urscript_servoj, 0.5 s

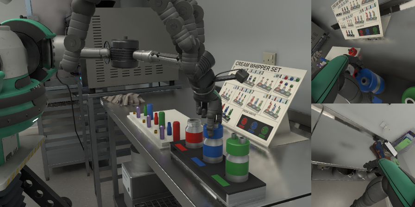R joints 120 95 -73 121 -91 101 -146, 339 -404 398, -1 0 -100, 98 -19 -1, 96, tips 15 -12 123, 21 106 124, 4 106 125, -13 107 122, -28 104 102. L joints 88 21 -90 80 55 -107 121, 555 118 137, 1 -1 -100, -42 -91 0, 63, tips 16 -8 124, 24 -86 125, 6 -86 125, -10 -40 66, -21 -39 60. Torso joints 345. Base. Camera 351 -692 426, 5 97 -25, 100 -6 -3
servoj([2.1003, 1.6646, -1.2656, 2.1129, -1.5796, 1.7583, -2.5501]) # right
rq_move(0) # right
set_thumb([0.015, -0.012, 0.123]) # right
set_index([0.021, 0.106, 0.124]) # right
set_middle([0.004, 0.106, 0.125]) # right
set_ring([-0.013, 0.107, 0.122]) # right
set_little([-0.028, 0.104, 0.102]) # right
servoj([1.5396, 0.3679, -1.5776, 1.4039, 0.9629, -1.8756, 2.1049]) # left
rq_move(88) # left
set_thumb([0.016, -0.008, 0.124]) # left
set_index([0.024, -0.086, 0.125]) # left
set_middle([0.006, -0.086, 0.125]) # left
set_ring([-0.010, -0.040, 0.066]) # left
set_little([-0.021, -0.039, 0.060]) # left
set_torso([0.345])
set_base([0.000, 0.000, 0.0000])

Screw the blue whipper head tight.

servoj([2.1003, 1.6646, -1.2653, 2.1138, -1.5792, 1.7587, -2.5491]) # right
servoj([1.5404, 0.3600, -1.5809, 1.3947, 0.9623, -1.8802, 2.0998]) # left
rq_move(116) # left
set_thumb([0.015, -0.013, 0.124]) # left
set_index([0.024, -0.081, 0.125]) # left
set_middle([0.007, -0.080, 0.125]) # left
set_base([0.000, 0.000, -0.0001])
